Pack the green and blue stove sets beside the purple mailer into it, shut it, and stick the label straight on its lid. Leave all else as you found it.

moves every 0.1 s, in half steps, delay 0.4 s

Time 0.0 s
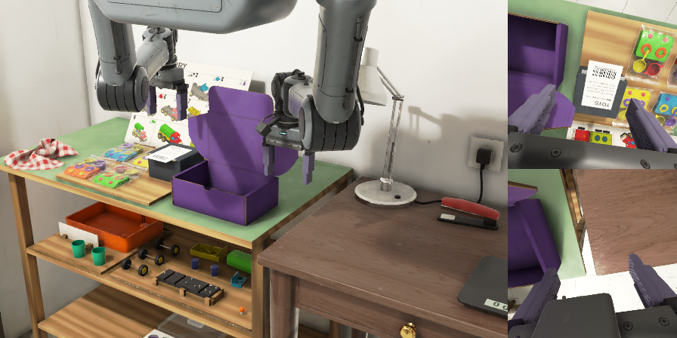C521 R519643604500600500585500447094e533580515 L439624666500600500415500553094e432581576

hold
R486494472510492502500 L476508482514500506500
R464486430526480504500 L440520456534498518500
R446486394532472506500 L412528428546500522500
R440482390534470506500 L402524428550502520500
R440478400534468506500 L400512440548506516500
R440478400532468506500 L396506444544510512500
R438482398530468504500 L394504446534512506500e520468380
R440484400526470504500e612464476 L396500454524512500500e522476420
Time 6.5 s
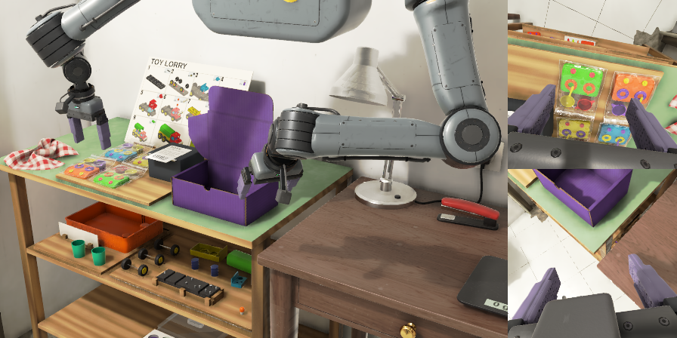C521 R505637572478576560594500534094e591586513 L390645666506600508416500555094e396558587

hold
L500526502
L500552502
L500562498
L500558500
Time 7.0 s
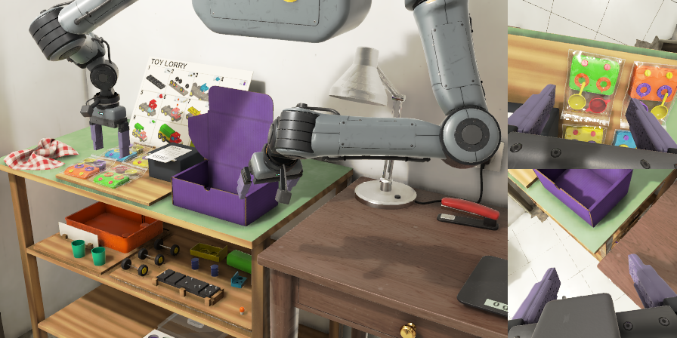C521 R504637572478576560594500535094e591586513 L398651670500600500417500556094e393558601

L500544500
L500528500
L500522500
L500520500
L500512500
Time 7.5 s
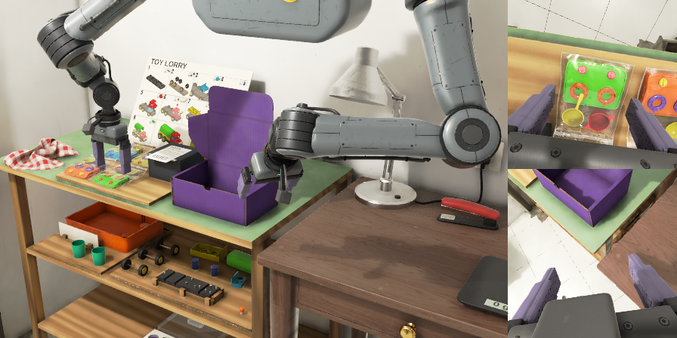C521 R504637572478576560594500535094e591586513 L398666670500600500417500556094e396563604

hold
hold
L500500500500500500496
hold
hold
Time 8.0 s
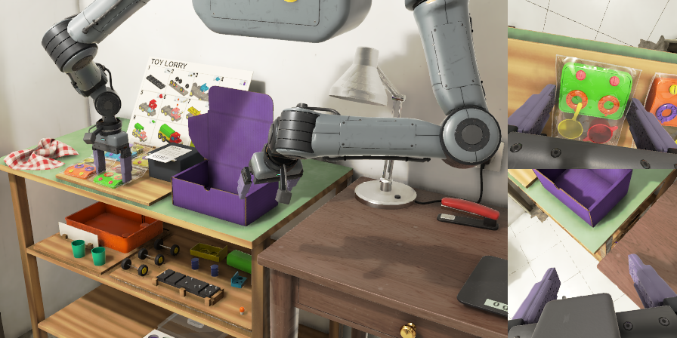C521 R504637572478576560594500535094e591586513 L398670670500600500417500556094e397565605

hold
hold
L500500500500500500496
hold
hold
L500500500500500500496
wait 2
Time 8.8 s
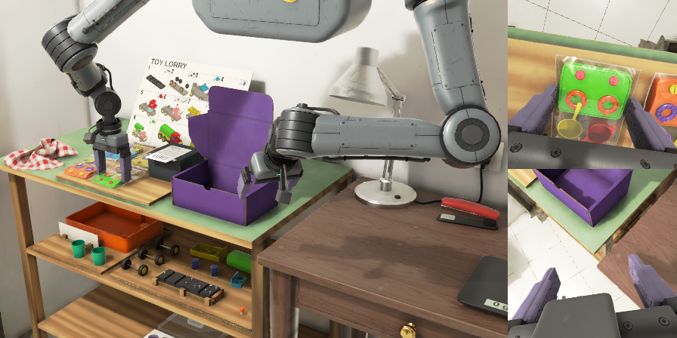C521 R504637572478576560594500535094e591586513 L398670670500600500417500556089e397565605

L500470500
L500438500500500500496
L504422496
L512420492500502500500
L524430484500510500500
L538446476498520498500
L556466466498536498500
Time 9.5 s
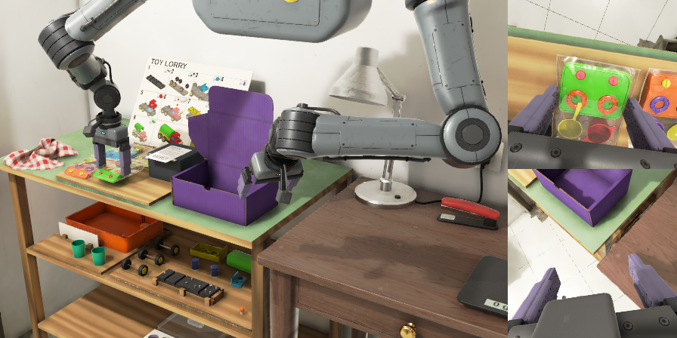C521 R504637572478576560594500535094e591586513 L398663670500600500417500556087e396562603

L570482458500548500500
L574492454500552500500
L574498456500554498500
L578500460500554498500
L582500462500554500500
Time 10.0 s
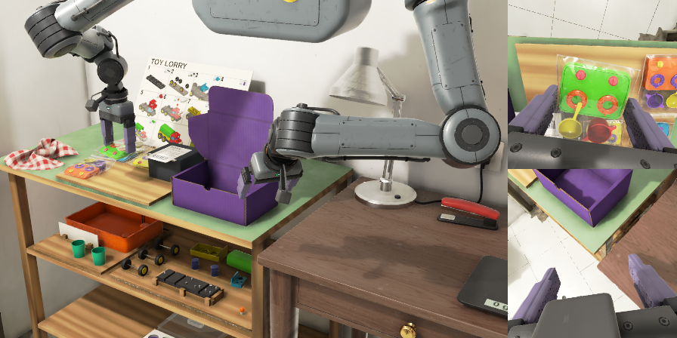C521 R504637572478576560594500535094e591586513 L407646665500600500428500569087e392555597

L586500464500554500500
L590500466500552498500
L596502470500552498500
L602502472500552500500e500516574
L606502472500552500500e500510612
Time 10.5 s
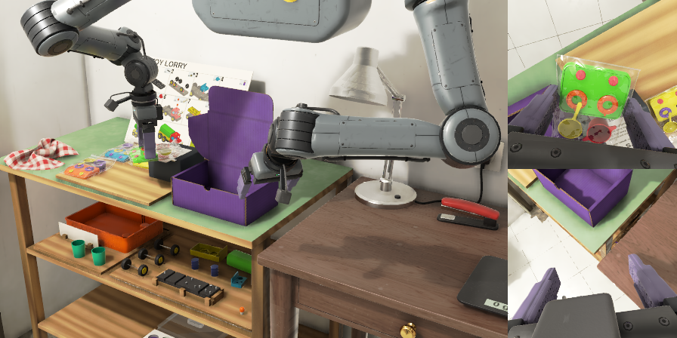C521 R504637572478576560594500534094e591586513 L431645652500600500477500597087e392554594

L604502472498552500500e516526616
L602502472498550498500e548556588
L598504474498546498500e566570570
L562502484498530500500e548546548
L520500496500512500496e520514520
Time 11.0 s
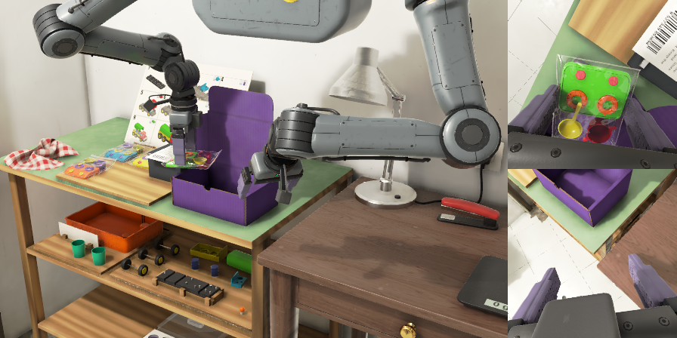C521 R504637572478576560594500534094e591586513 L456646644500600501522499597087e392557610

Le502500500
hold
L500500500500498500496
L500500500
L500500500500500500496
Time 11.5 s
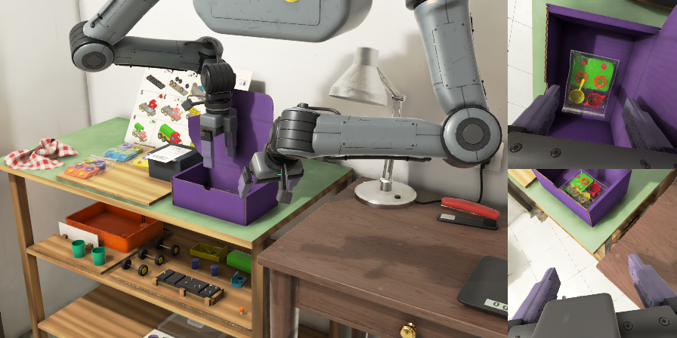C521 R505637572478576560594500534094e591586513 L476646640500600500553500585083e403569626

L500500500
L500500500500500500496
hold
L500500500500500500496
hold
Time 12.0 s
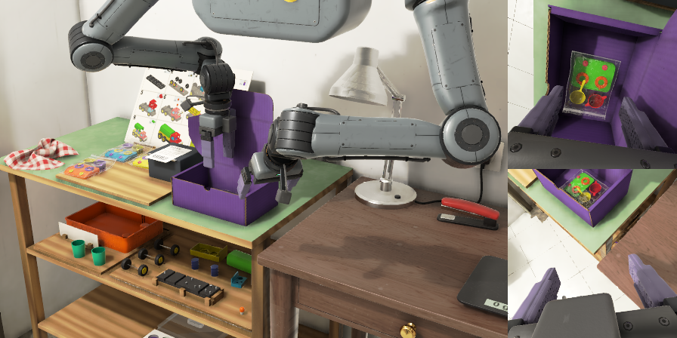C521 R504637572478576560594500535094e591586513 L475646639500600500553500585075e403569626

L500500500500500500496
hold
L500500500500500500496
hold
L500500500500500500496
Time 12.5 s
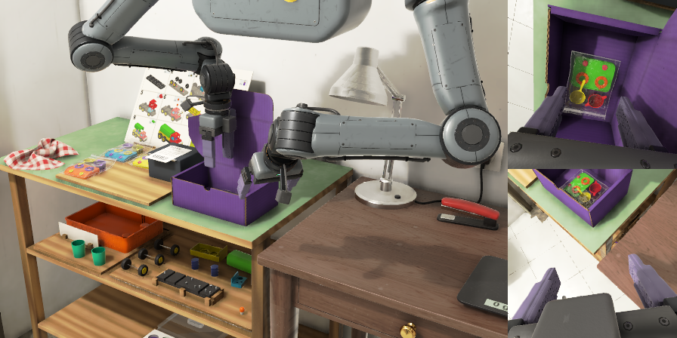C521 R504637572478576560594500535094e591586513 L475646639500600500553500585063e403569626

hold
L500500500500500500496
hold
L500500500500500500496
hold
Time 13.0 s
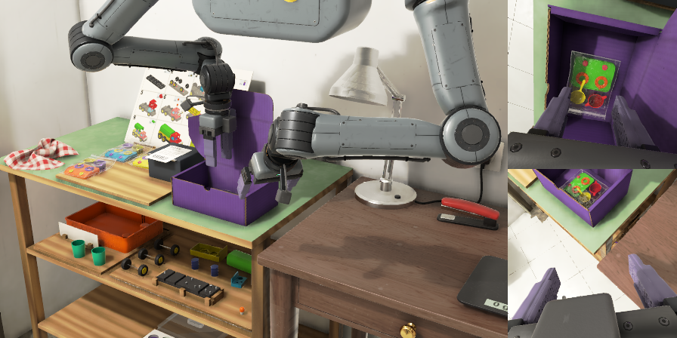C521 R504637572478576560594500535094e591586513 L475646639500600500553500585055e403569626

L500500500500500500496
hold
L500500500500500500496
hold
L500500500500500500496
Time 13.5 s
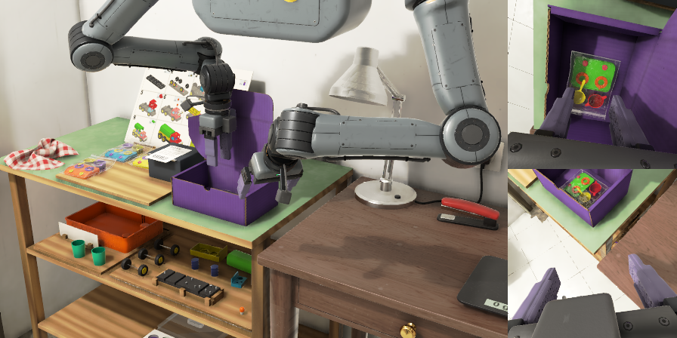C521 R504637572478576560594500535094e591586513 L475646639500600500553500585047e403569626

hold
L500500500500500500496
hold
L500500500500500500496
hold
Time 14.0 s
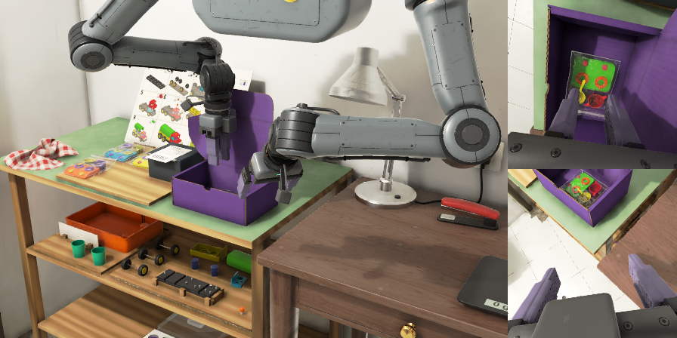C521 R504637572478576560594500535094e591586513 L475646639500600500553500585035e403569626

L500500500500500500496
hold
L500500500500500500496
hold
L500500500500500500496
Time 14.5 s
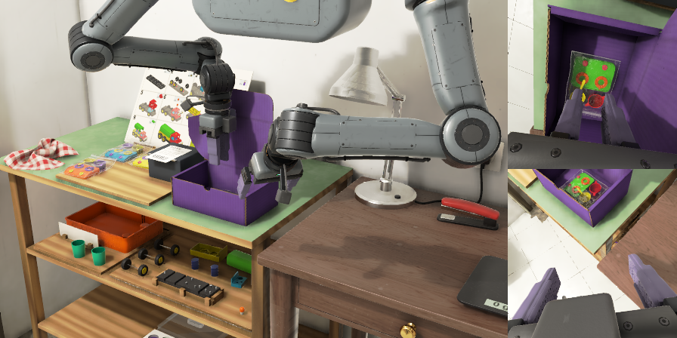C521 R504637572478576560594500535094e591586513 L475646639500600500553500585027e403569626

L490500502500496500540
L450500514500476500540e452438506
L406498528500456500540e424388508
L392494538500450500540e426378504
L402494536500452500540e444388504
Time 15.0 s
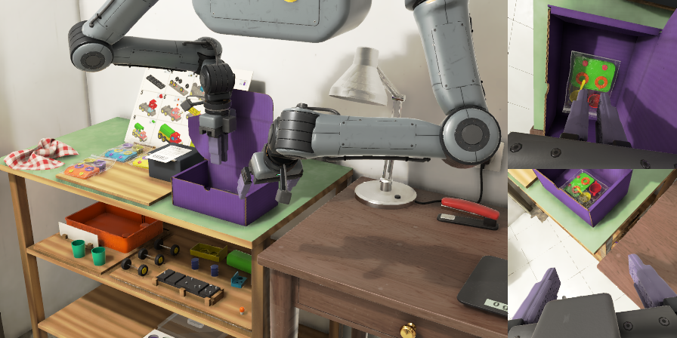C521 R504637572478576560594500535094e591586513 L475646639500600500553500585015e403569626

L408498538500454500540e460402500
L404500548500450500540e470440464
L402500560500450500539e488504418
L408502568500454500500e506552404
L420506576500456500500e516554450
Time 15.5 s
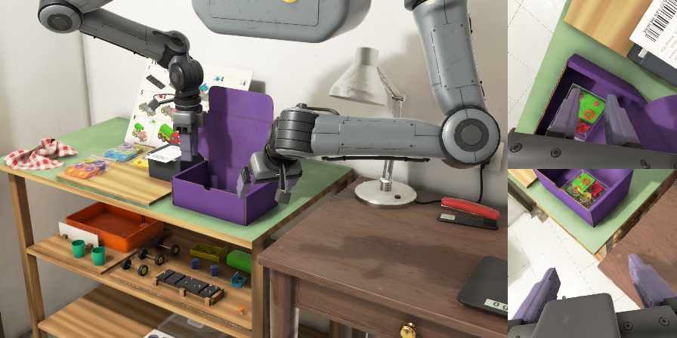C521 R504637572477576560594500535094e591586513 L453645646500600500519500598040e387544627

L428510588500460502500e514534510
L434510602500462502500
L438510606500462502500
L440510604500462502500e512500576
L440510604502462502500
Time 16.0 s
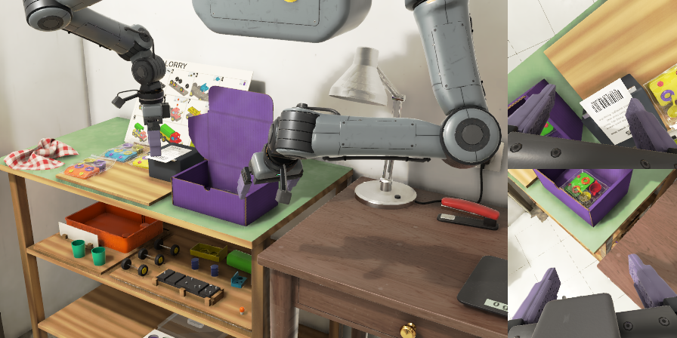C521 R504637572478577560594500535094e591586513 L426646666501600499470501595094e386546614

L440508604502462502500
L446508596500464500500
L450508588500468500500e536506576
L454508578500472502500e540508572
L456506574502474502500
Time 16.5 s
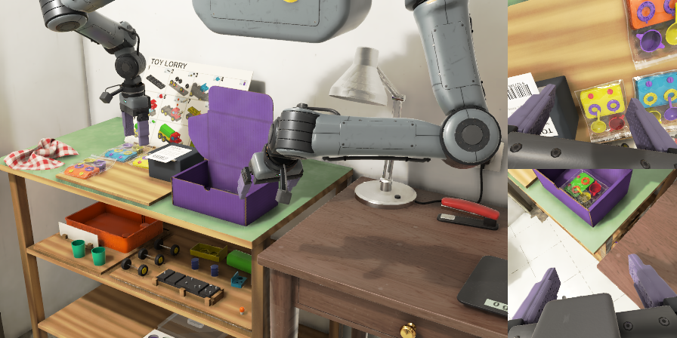C521 R504637572478576560594500535094e591586513 L409649695500600500438500578094e391548634

L466506560502478500500
L482502532
hold
L500502500500500502500
hold
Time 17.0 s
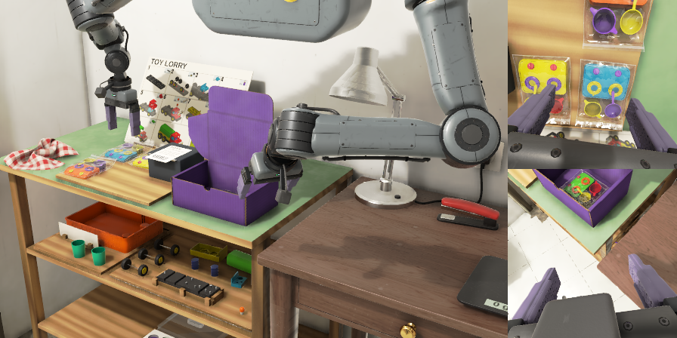C521 R504637572478576560594500535094e591586513 L396651717500600500418500557094e403552653

hold
L500526500
L498554500
L502564500
L502558502
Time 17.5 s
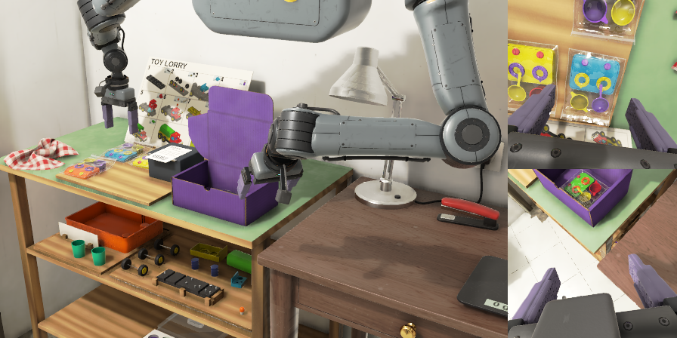C521 R504637572478576560594500535094e591586513 L395651720500600500416500555094e404552654

L500542502
L498528502
L496522502
L500520500
L502512500
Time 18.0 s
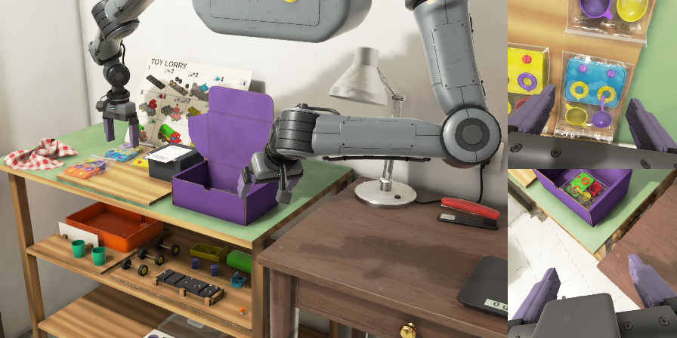C521 R504637572478576560594500534094e591586513 L394664720500600500416500555094e413558659

L500506500
hold
L500500500500500500496
L500500498
hold
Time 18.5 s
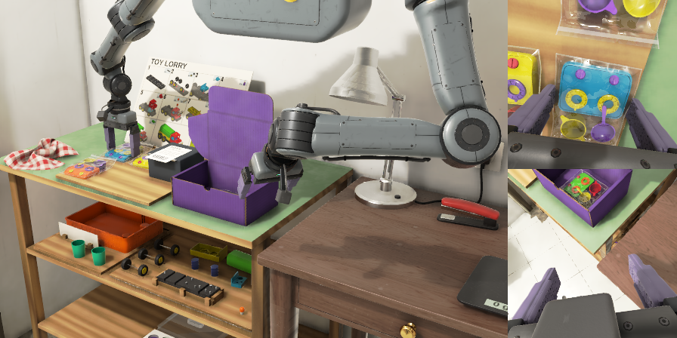C521 R504637572478576560594500535094e591586513 L395670720500600500416500555094e420559664

L500500500500500500496
hold
hold
L500500498500500500496
L500500498500500500496
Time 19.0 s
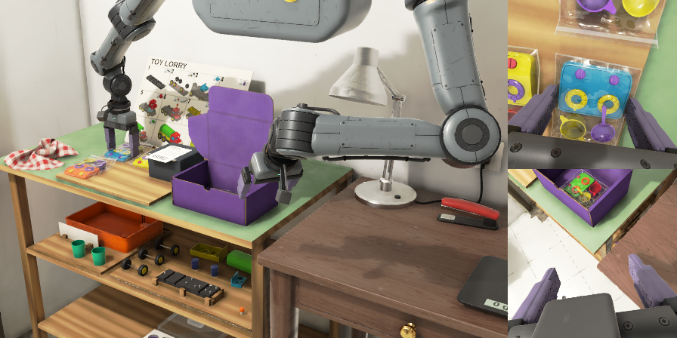C521 R504637572478576560594500535094e591586513 L394670720500600500416500555090e420559664

L500500500500500500505
hold
hold
L500474500
L500448498
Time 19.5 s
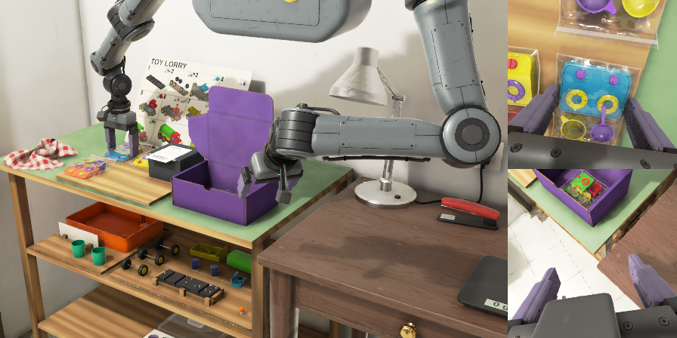C521 R504637572478576560594500535094e591586513 L394670720500600500416500555087e420559664

L494432488
L496426478
L502432464500502498500
L508446452498504498500e436446450
L512456446498506498500
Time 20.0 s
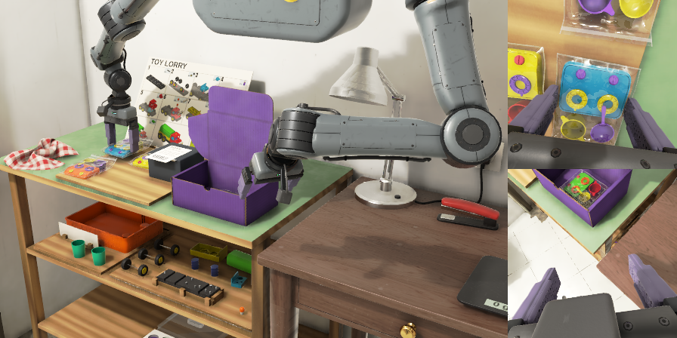C521 R504637572477576560594500535094e591586513 L394662720499600500416499555087e409556656

L526470440498514498500e458464448
L538486430500524498500e468492434
L542496422500528498500e476512424
L548498410500532500500e478508420
L560498396500538500500e482506414
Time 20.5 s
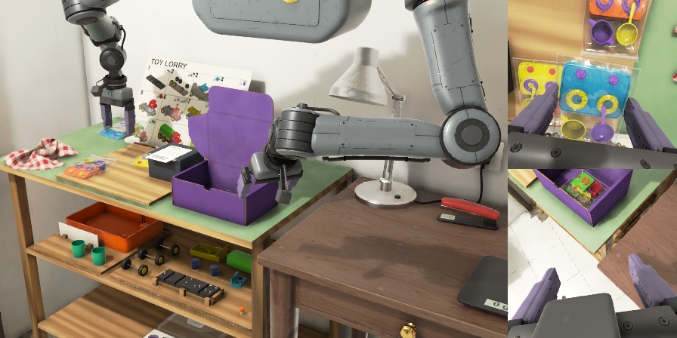C521 R504637572477576560594500535094e591586513 L396646708500600500419500558086e392543642

L568498386500540500500e488508410
L570500384500542500500e490502414
L566500394500542498500e498504424
L564498406498542498500e506516428
L570500418498542500500e508516448
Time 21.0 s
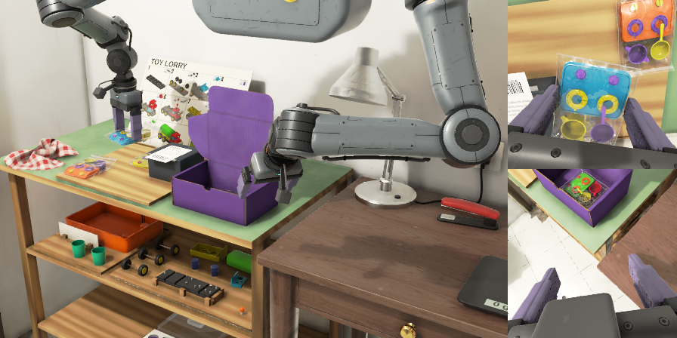C521 R504637572478576560594500535094e591586513 L410645683500600500441500581086e387545618

L576502428500544500500
L582502440500544498500
L588502450500544498500
L594502462500544500500
L596502470500544500500e516534566
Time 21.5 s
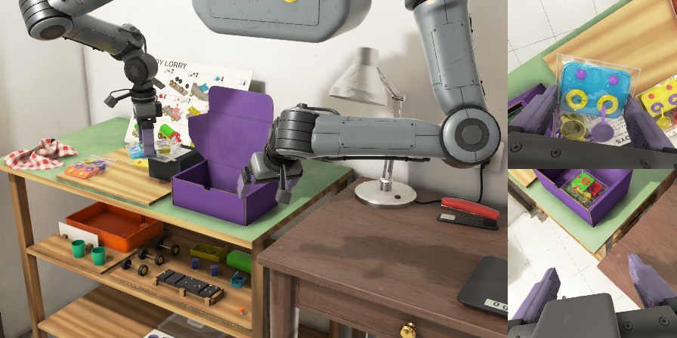C521 R504637572478576560594500535094e591586513 L427645659499600500474500597086e387547603

L594502474498544500500e526546568
L592502476498544498500e536550572
L592502476498542498500e546550582
L588502476498542500500e558556582
L560502484500530500500e546540556
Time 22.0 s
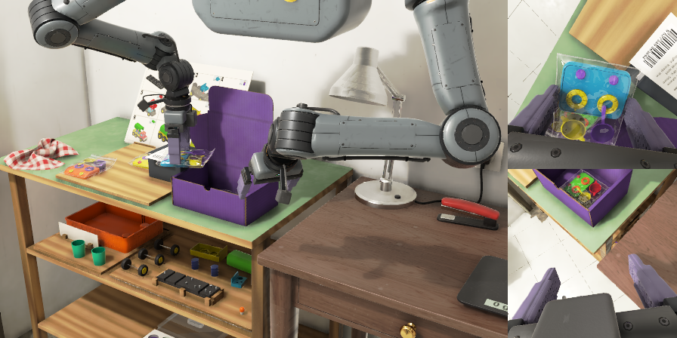C521 R504637572478576560594500534094e591586513 L452646645500600501517499599086e390553610

L524502494500512500500
hold
hold
L504532498e498498496
L508566496e498504484
